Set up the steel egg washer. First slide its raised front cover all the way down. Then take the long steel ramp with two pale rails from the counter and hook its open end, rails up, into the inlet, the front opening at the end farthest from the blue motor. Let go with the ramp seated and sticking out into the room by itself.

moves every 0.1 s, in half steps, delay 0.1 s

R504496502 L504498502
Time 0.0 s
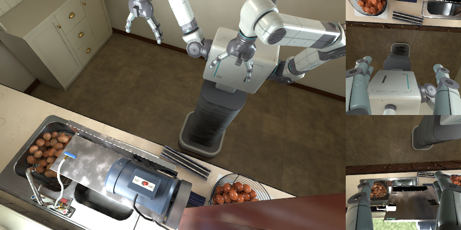C562 R474627413500600500594500465126t500425646i512574647m488574647e502613491 L562633370500600500406500535126t500575645i512426647m488426647e651605383

R502506496496500501500t500506500i500494500m500494500e488510504
R498520484488500504500t500512500i500489500m500489500e470524513
R489536473481500508500t500511500i500489500m500489500e462536522
R483550462475500510500t500503501i500498501m500498501e464540528
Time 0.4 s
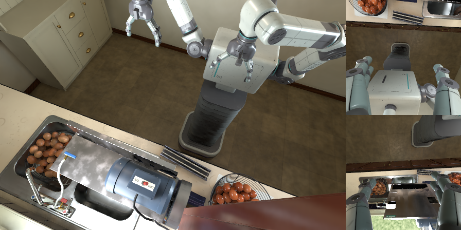C562 R473632409497600492594500465111t500436646i512563647m488563647e497617494 L562633370500600500406500535126t500575645i512426647m488426647e651605383

R483560455471500512500t500514502i500490502m500490502e466544531
R484564449467500513500t500500499i500498499m500498499
R481568446464500513500t500499498
R480570448464500513500t500503500i500498500m500498500
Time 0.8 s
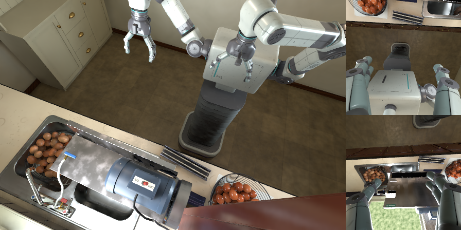C562 R468644399490596472594500465101t500441647i512558648m488558648e492625499 L561633370500600500406500535126t500575645i512426647m488426647e651605383

R480570448465500514500t500520501i500486501m500486501
R478572446464500515500t500499500i500502500m500502500
R480568448464500513500
R481572446464500513500t500488498
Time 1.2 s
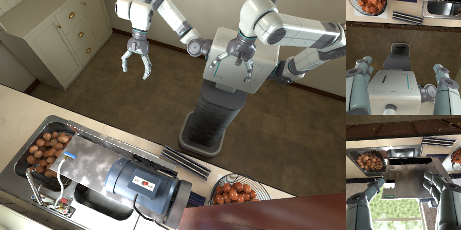C562 R462662385480582446593500465097t500443647i512557648m488557648e482641506 L562633370500600500406500535126t500575645i512426647m488426647e651605382

R480572445464500515500i500503499m500503499
R478570446464500515500
R478570446465500514500
R477570444465500514500
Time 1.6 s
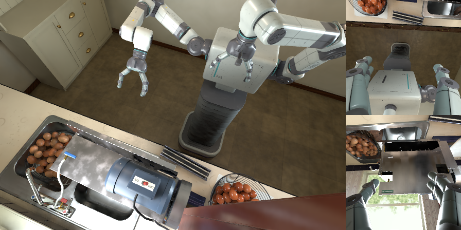C562 R457677372473563427594500465105t500438645i512560647m488560647e478651508 L562633370500600500406500535126t500575645i512426647m488426647e651605382

R472562438465500514500
R466548430466500511500
R457518425473502511500
R448480424481502508500
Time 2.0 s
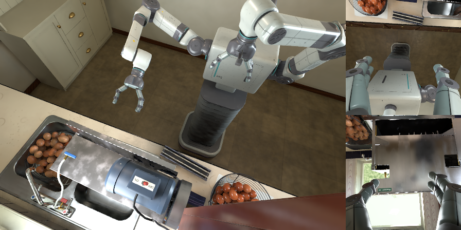C562 R451687359469543415594500465105t500438645i512560647m488560647e473655503 L562633370500600500406500535126t500575645i512426647m488426647e651605382

R449448431491504505500
R454432447
R458426456503504500500e461634401
R460424458504504499500e474626371
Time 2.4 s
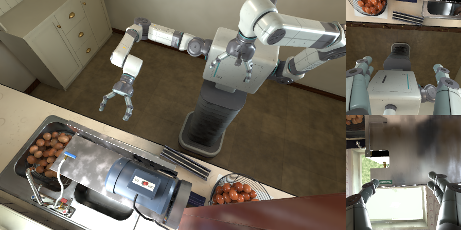C562 R440676345467538414593500464105t500438645i512560647m488560647e462675488 L561633370500600500406500535126t500575645i512426647m488426647e651605383

R462420451503504498500e487586359
R461420444504504499500e498538360
R462426438504502499500
R464448431
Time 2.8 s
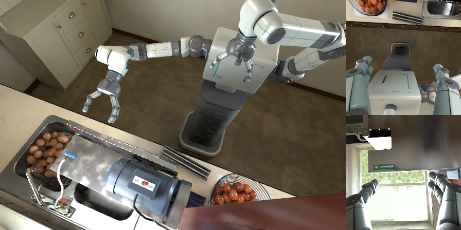C562 R430659331466542416593500463105t500438645i512560647m488560647e459693453 L561633370500600500406500535126t500575645i512426647m488426647e651605383

R466480430
R475512448501502502500
R485538471
R493544491
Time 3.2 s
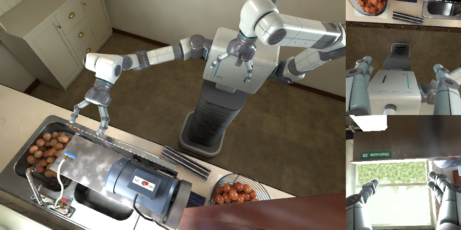C562 R424659320466543416593500463105t500438645i512560647m488560647e461692441 L562633370500600500406500535126t500575645i512426647m488426647e651605383

R500540500
R502536503
R504548502
R504572499
